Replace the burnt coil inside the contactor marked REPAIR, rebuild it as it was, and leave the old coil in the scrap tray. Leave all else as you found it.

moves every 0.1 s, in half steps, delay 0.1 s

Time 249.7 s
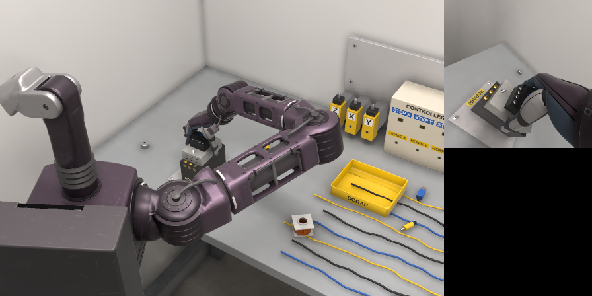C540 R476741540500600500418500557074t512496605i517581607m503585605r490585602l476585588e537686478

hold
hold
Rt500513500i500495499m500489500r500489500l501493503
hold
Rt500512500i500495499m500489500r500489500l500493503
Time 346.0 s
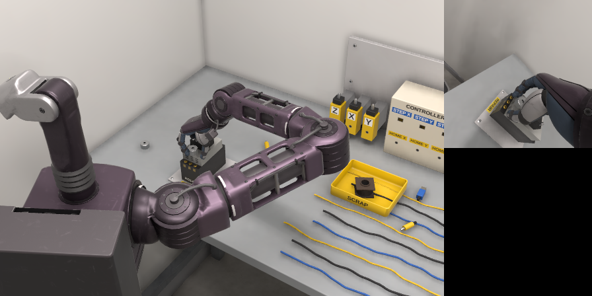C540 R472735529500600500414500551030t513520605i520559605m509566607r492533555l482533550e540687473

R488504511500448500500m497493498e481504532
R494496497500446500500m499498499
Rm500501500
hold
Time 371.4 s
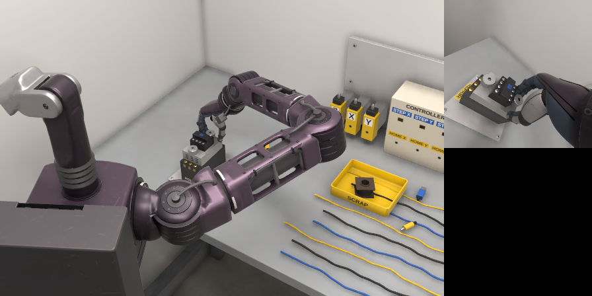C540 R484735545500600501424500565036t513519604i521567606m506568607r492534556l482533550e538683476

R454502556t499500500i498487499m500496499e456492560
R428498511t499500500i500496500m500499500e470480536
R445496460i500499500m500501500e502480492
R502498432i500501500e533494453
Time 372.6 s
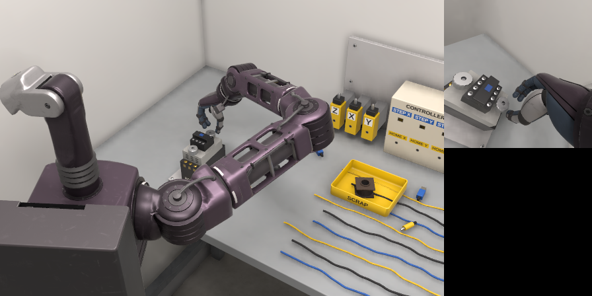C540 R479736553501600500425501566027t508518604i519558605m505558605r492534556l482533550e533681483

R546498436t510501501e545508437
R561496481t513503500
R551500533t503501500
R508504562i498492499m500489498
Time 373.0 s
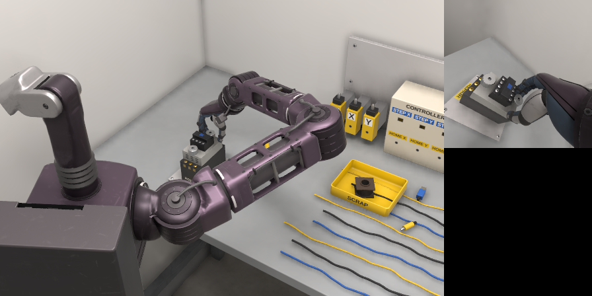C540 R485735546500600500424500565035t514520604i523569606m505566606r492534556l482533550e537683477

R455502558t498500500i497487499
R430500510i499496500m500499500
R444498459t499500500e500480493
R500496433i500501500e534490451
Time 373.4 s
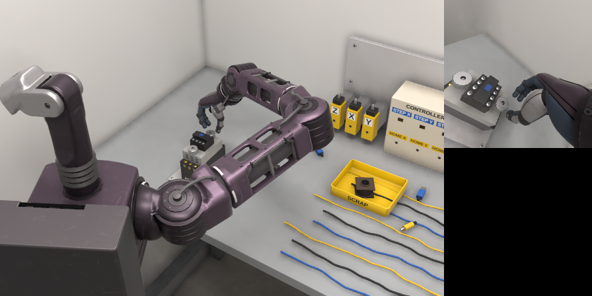C540 R480736554500600499425501566026t513520604i520558605m505558605r492534556l482533550e532682484

R545498435t510500501i500501500e543504438
R562496480t514503501
R554500534t504501500
R508504562t500501500i498492499m500489498
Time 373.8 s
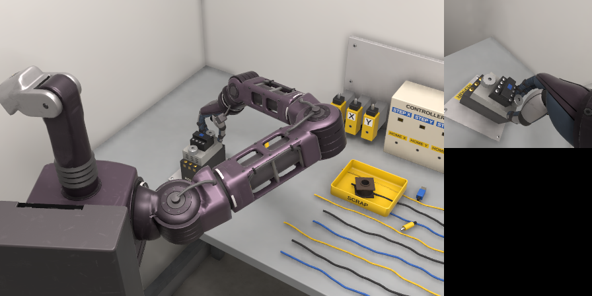C540 R484735545500600501424500565036t513519604i521566606m505569607r492534556l482533550e538682476

R455504558t498500500i497487499m500496499
R430500510i499496499m500499500
R444496463i501500500m500501500e498480497
R490496450i501501500e518486471
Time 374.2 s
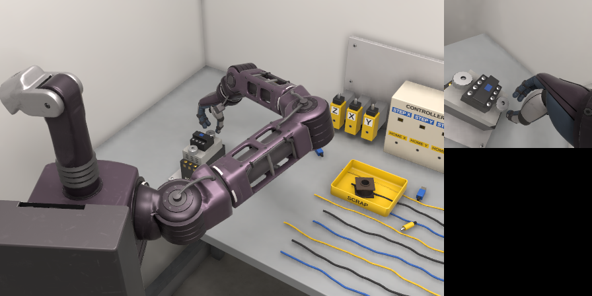C540 R480736554500600499425501566026t513519604i519558605m505558605r492534556l482533550e532682484

R520498463t510501501
R520498482t515503501i500501500
R509498495
Rt501501500
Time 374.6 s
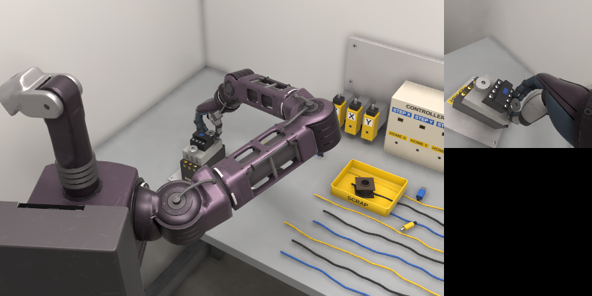C540 R481735547500600500425500566027t512519605i520559605m505559605r492534556l482533550e535680479

Rt498500500
hold
hold
R510498481
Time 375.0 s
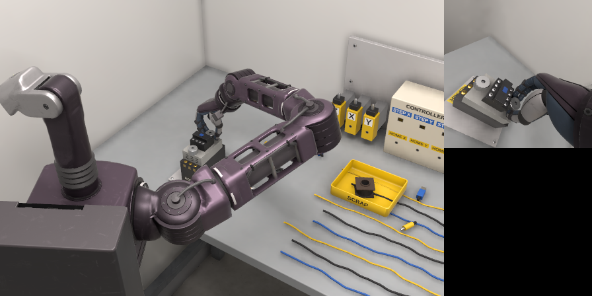C540 R481736548500600500425500566027t513520604i520559605m505559605r492534556l482533550e536681479

R524498470
R539498496
R542502533i499495500m500493499
R503502558i498489499m500490498
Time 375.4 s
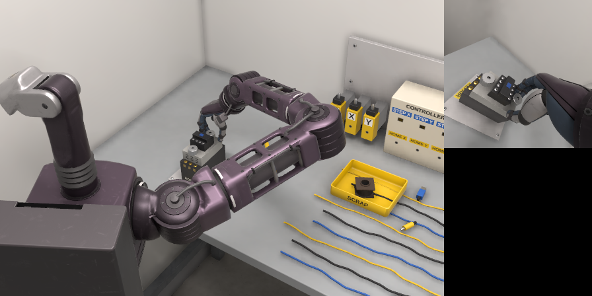C540 R485735547500600500424500566035t513520604i523570606m505564606r492534556l482533550e537682477

R451502556i497485499e454488561
R427500510i499496499m500499500
R445496460i500501500m500501500
R501496435
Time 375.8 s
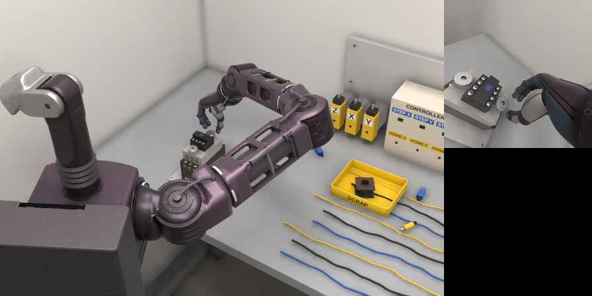C540 R480736554500600499425501566025t513519604i520556605m505558605r492534556l482533550e532680484

R545498437t510501501m500501500
R561496481t513502501
R551500533t503501500e501510502
R508502562m500489498e471498542
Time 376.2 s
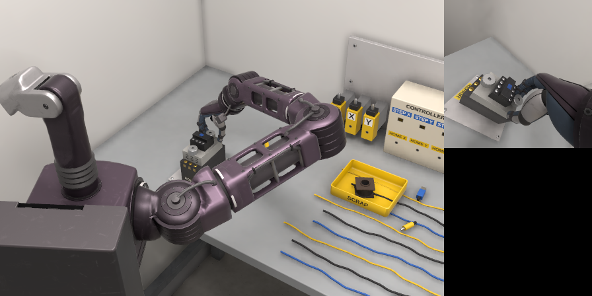C540 R484735545500600500424500565035t513519605i522566606m506568607r492534556l482533550e538681476

R457504557i497487499m500495499e454490561
R430500510t499500500i499496499m500499500e470484536
R447498459i500499500e500480493
R500496433i500501500m500501500
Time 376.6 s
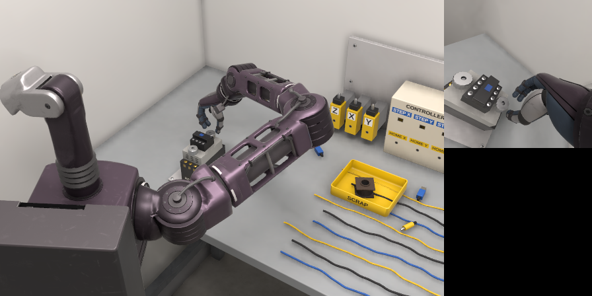C540 R479736553501600500425501566027t508518604i520558605m505558605r492534556l482533550e533679483

R545498437
R562496483t513503500i500501500
R554500534t503501500
R508502562i498493499m499490498
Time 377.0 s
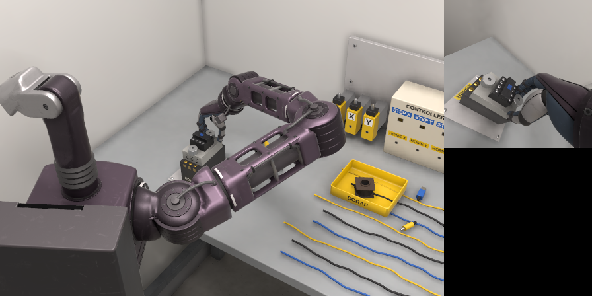C540 R484735545500600500424500565035t513519604i522566606m506568607r492534556l482533550e537680476

R454504556i497487499e454490561
R429500509t499500500i499496500m500499500e468480537
R447498459i500499500e500480493
R502496432i500501500e533494453
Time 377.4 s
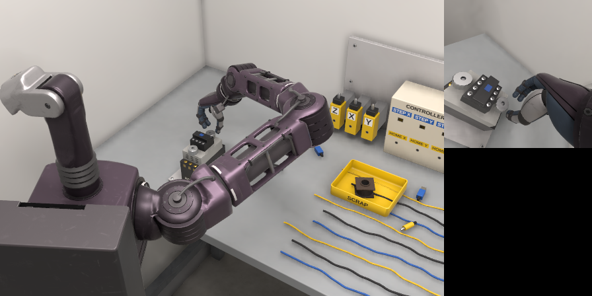C540 R480736554500600499425501566026t513519604i520558605m505558605r492534556l482533550e532679484

R545496437t510501501m500501500e545508437
R561496481t513503501i500501500e530514460
R554502534t503501500
R508504562t500501500i499492499m500489498
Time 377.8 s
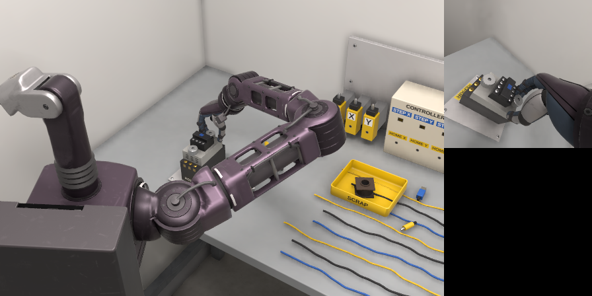C540 R485735546500600500424500565036t514519605i522569606m505566606r492534556l482533550e537680477

R455504558t498500500i497487499m500495499
R428500511i499496500m500499500
R443498461502498499500i499500500e496480498
R490496450502488499500i500501500
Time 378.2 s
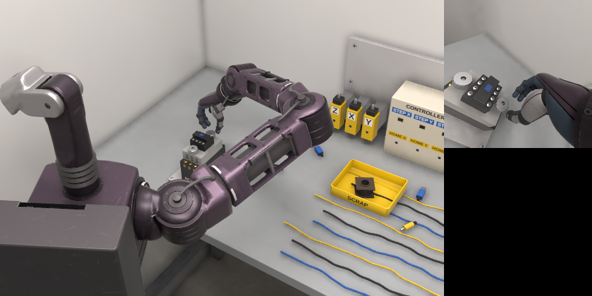C540 R479736553501600500425501566027t508518604i519558605m505558605r492534556l482533550e532678483

R520498463498478501500t510501501
R520496479498466501500t516503501i501501500
R508498493500462500500t509503500
R500500500500472500500t501501500
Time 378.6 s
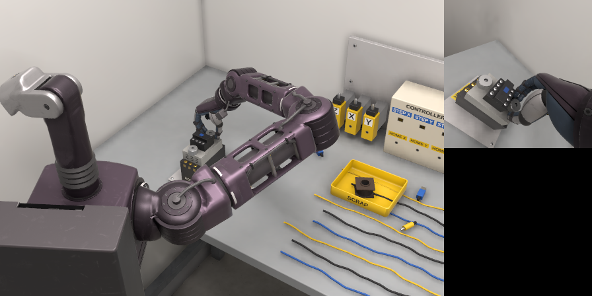C540 R481735547500600500416500555027t512519605i520559605m505559605r492534556l482533550e535681481

Rt498500500
hold
hold
R498500497
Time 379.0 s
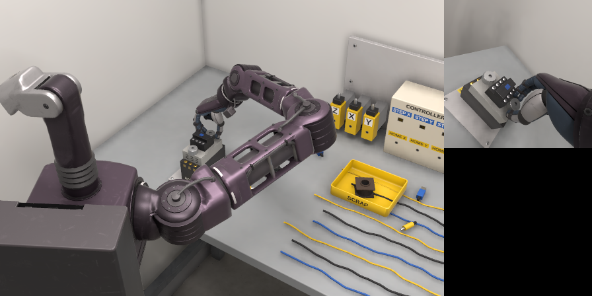C540 R481736548500600500410500544027t513520605i520560605m505559605r492534556l482533550e534683482

Rt499505500m500496500
hold
Rt500505500m500495500
Rt500499500m500495500
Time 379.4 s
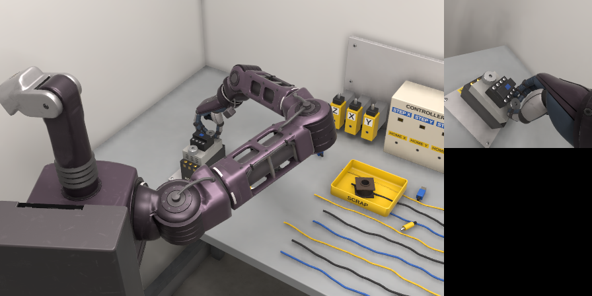C540 R481736548500600500410500544023t513523605i520560605m505556605r492534556l482533550e534683482

Rt500502499m500499500
Rt501513496i499494499m500496498r500500499l500500499
Rt502524491i499489497m500491495r500500497l500500498
Rt503530488i499486496m499487494
R496498498500506500500i499489497m499487494l500500498
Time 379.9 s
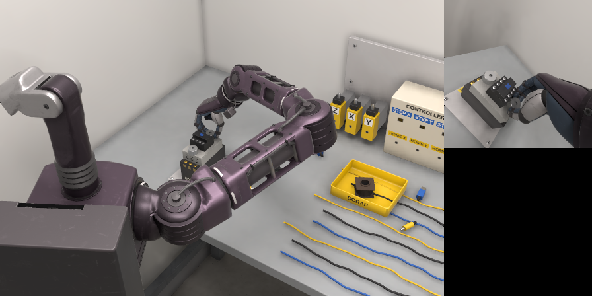C540 R482736548500600500410500544016t513526604i519555604m505554605r492534553l482533548e534683482

R496498498500520500500m499486494r500500498l501500498
R495498499500530500500r500500498
R495498499502536499500r500500498l500500498e505478485
R496498500502536499500t504524490i499493498m500487494r500500498l500500498
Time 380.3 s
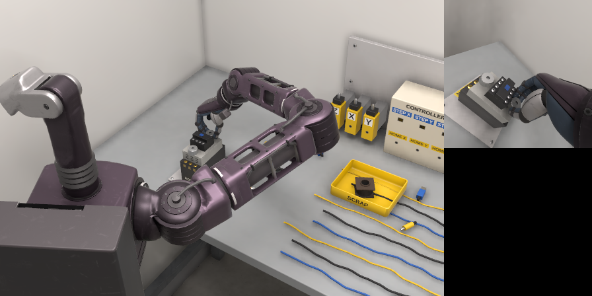C540 R481736547500600500419500559015t511526604i519555604m504554605r492534551l483533546e535680480

R496498500501536502500t505527488i499492498m500486494r500500498
R497498499501536502500t507527488r500500498l500501498
R498498501500536500500
R497498502500528500500m500485493r499501498e501492495
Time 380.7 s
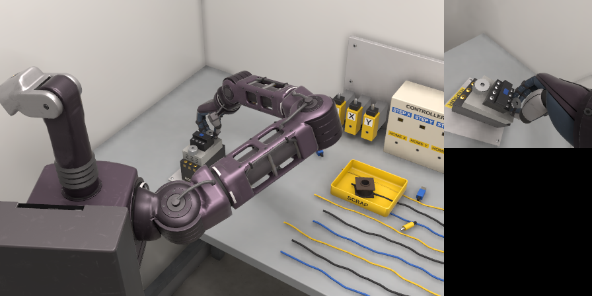C540 R481736547500600500434500575015t509527604i520554604m504555605r492533549l482533544e535677478

R497498502500516500500
hold
hold
Rt510527488r500501499l500501499
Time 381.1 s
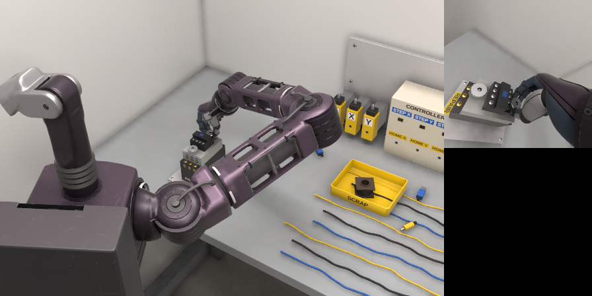C540 R481736547500600500441500581015t509526604i520554604m505555605r491534548l482534543e535676478

Rt508521492i499494498m500488495
Rt503507498i500498499m500496498r500501500l500500501
R498496501t499499500i500501500m500501500r500499501l500499501
R497496499t499497500i500503500m499503500
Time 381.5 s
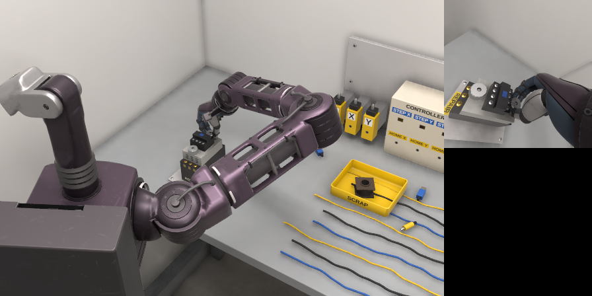C540 R481736547500600500441500581017t509525604i520554604m505555605r492535547l482535543e535676478

R497492499t500496500i500505500m500505500
R497476499t502484500i500516501m500514500r500500502l501499502
R499454498t504485500i500512501m500511500r500501504l501498502
R499426498t503490500i499507500r500500504l500499504
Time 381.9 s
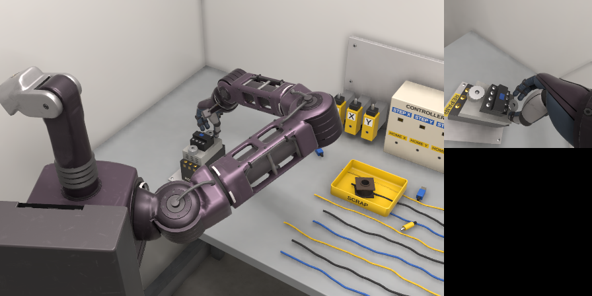C540 R481731548500600500441500581042t510512604i520568605m505567605r492534550l482533545e535675477

R497406499m500502500l500500503
R497404499t501500500r500500502
R496416498r500500502l501500501
R498440497l501500501e493474492
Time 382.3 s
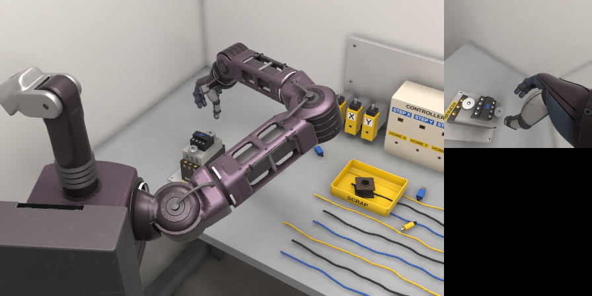C540 R481714547500600500441500581046t512509604i520568605m505569605r492534553l482533548e535670475

R497460499r500500502l500500502
R497480499
hold
R499498498
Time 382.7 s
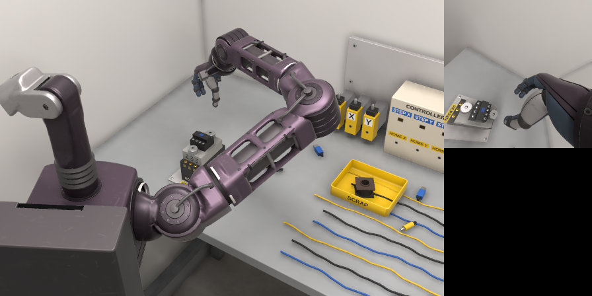C540 R481708547500600500441500581046t512509604i520568605m505569605r492534555l482533550e534667475

hold
hold
hold
hold
hold
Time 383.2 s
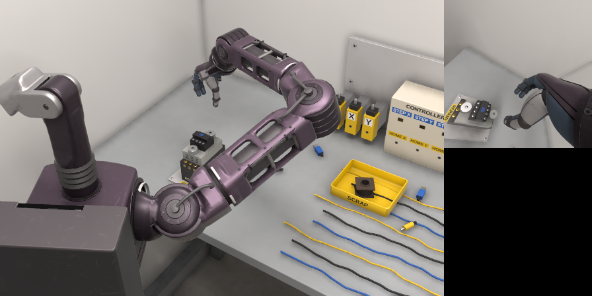C540 R481708547500600500441500581046t512509604i520568605m505569605r492534555l482533550e534667475

hold
hold
hold
hold
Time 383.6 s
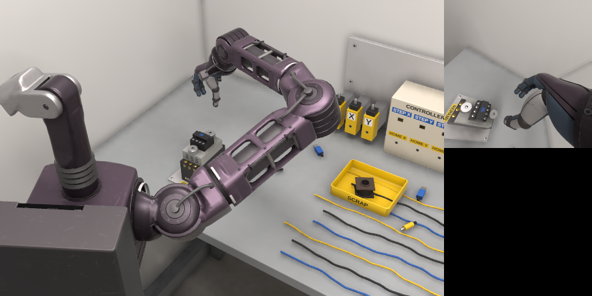C540 R481708547500600500441500581046t512509604i520568605m505569605r492534555l482533550e534667475

done
